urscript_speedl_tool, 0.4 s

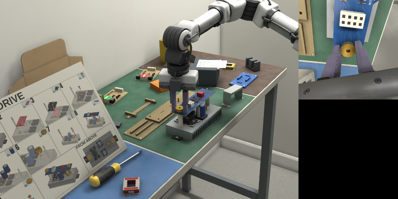R 52 594 1081, 0 100 0, 96 0 -30, 25. Base. Camera 697, -3 46 89, 100 7 0

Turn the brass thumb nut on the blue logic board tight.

speedl(in_tool([-0.001, -0.001, 0.000, -0.02, 0.01, -0.26]), a=5)
rq_move(163)
set_base([0.000, 0.000, 0.000])
